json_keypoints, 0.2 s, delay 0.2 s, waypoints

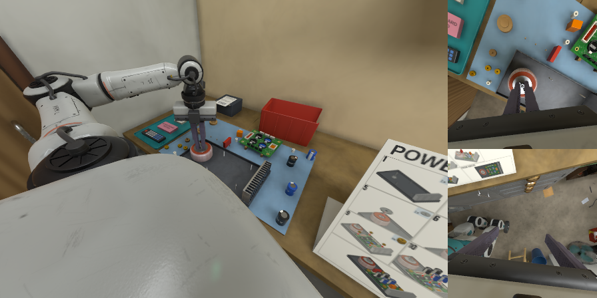R 275 -416 216, 0 0 -100, 0 -100 0, 128. L 272 483 72, 0 0 -100, 84 -54 0, 11. Base. Head 58 42. Camera 115 71 439, 40 63 -67, 84 -54 0
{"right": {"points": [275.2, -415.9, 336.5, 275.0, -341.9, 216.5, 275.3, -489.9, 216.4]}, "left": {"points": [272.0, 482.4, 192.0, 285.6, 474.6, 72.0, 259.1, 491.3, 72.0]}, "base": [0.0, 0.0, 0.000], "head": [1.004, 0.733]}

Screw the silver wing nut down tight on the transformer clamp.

{"right": {"points": [275.0, -416.2, 336.4, 274.9, -342.2, 216.5, 275.1, -490.2, 216.4]}, "left": {"points": [271.8, 482.7, 192.8, 279.0, 475.7, 72.8, 265.5, 490.5, 72.8]}, "head": [1.002, 0.733]}
